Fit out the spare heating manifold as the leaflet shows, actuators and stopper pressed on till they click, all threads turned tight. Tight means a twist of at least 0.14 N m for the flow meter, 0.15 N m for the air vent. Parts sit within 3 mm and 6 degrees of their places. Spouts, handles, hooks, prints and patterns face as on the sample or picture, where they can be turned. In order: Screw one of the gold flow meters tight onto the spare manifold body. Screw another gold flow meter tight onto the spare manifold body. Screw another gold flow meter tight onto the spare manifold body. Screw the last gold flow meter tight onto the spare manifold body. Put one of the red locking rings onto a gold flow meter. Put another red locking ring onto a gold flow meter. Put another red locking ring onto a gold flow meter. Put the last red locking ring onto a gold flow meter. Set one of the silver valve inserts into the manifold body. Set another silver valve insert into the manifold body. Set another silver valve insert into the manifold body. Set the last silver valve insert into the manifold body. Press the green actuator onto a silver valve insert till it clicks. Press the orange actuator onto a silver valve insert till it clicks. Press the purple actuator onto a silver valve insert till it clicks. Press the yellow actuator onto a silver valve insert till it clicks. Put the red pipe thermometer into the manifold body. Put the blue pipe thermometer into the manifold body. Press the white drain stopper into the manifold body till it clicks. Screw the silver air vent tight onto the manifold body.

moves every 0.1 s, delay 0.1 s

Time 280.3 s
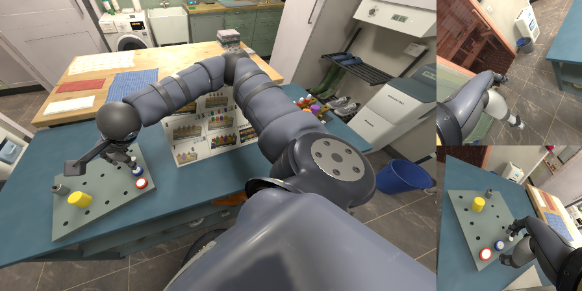C552 R425598305500600500408501539051t515514624i524580626m506579626r490540566l479540559e511547353 L359572175500600500596500473096t515512623i521394624m504394625r488393622l472396602e446520118 E455552

R452508473500509500500
R453508475500509501500
R456509477500508501500
R462509480500507501500e464505469
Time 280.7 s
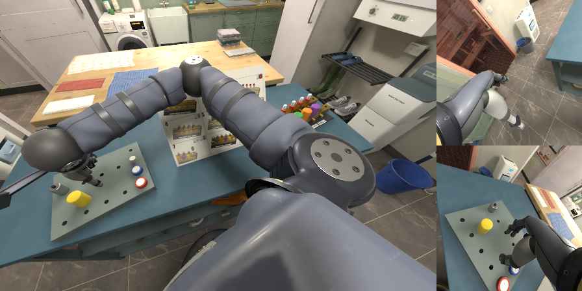C552 R404600294501600500414501551051t515514624i524580626m506579626r490540566l479540559e486548340 L359571175500600500596500473096t515512623i521394624m504394625r488393622l472396602e446520119 E455552

R468509483500506501500e471504472
R475509487500505501500
R483511490500504500500e485514482
R491510495e493515491
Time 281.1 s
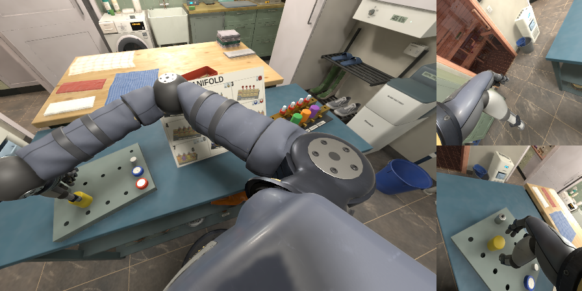C552 R391606287500600500419500559051t515514624i524580626m506579626r490540566l479540559e473552328 L359573175500600500596500473096t515512623i521394624m504394625r487393622l472396602e446520119 E455552

R497509499e499513498
Re501510500
R501501501
hold
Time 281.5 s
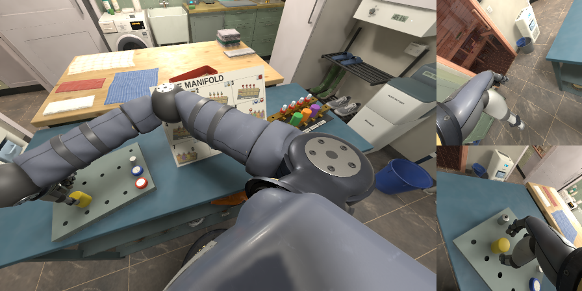C552 R390609286500600500420501559051t515514624i524580626m506579626r490540566l479540559e471557325 L359572175500600500596500473096t515512623i521394624m504394625r488393622l472396602e446521118 E455552

hold
R500504500
R500509500
R500513500
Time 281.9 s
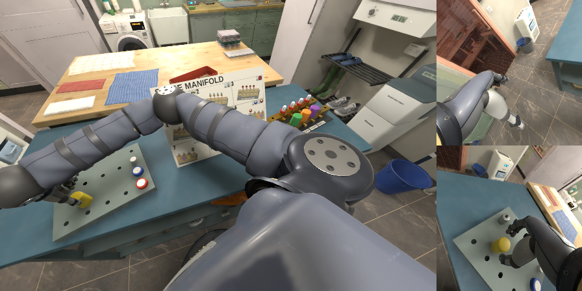C552 R390611286500600500420500559051t515514624i524580626m506579626r490540566l479540559e471558325 L359573175500600500596500473096t515512623i521394624m504394625r488393622l472396602e446520119 E455552

R501513500t500504501i500496500m500495500
R501511500t500505501i500495500e501511500
R500507501t500505500i500494500m500494500
R500504501t500505500i500494500m500494500
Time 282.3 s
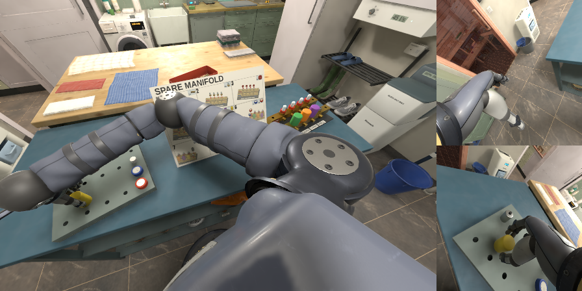C552 R390615286500600500419500559043t515517625i524576626m506575626r490540566l479540559e472561325 L359572175500600500596500473096t515512623i521394624m504394625r487393622l472396602e446520119 E455552

R500501500t500505500i500494500m500494500
Rt500505500i500494500m500494500
Rt500500499i500499500m500494500
Rt501509498i499495499m500496498
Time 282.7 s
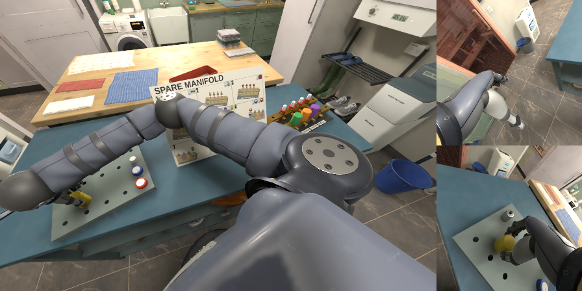C552 R390615286500600500420500559034t515521625i524570626m506569626r490540566l479540559e472562325 L359572175500600500596500473096t515512623i521394624m504394625r488393622l472396602e446520119 E455552

Rt502527492i499488496m500490495r500500497l500500498
Rt503533489i498485495m500488494
R501494501t503531490r500500497l501500497
R503487502i498484496m500487495r500500497
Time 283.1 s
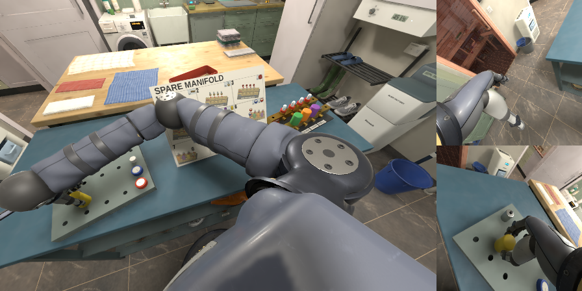C552 R390615286500600500420500559031t515523624i524569625m506568625r490540564l478540558e472562324 L359572175500600500596500473096t515512623i521394624m504394625r488393622l472396602e446520118 E455552

R513483507500498500500l501501498
R524482513500496500500r500500497l500500498
R535481520500495501500e529490531
R543482525500495500500t503532489i497483495m499486494r500501497l500500498e537489535
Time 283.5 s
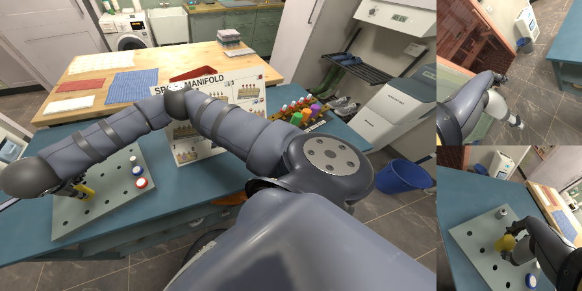C552 R395609289500600500418500557030t515523624i525569626m507568625r490540561l479540555e476559330 L359572175500600500596500473096t515512623i521394624m504394625r487393622l472396602e446520119 E455552

R546483526500494500500t504536487i497481494m499484493l500501498e541489534
R546484526500493499500t505539484i497479493m499482492r500501498l500501498e545490532
R546484526500493499500t505541483i497478493m499481492r500501498l500501498e549490529
R547484526500494500500
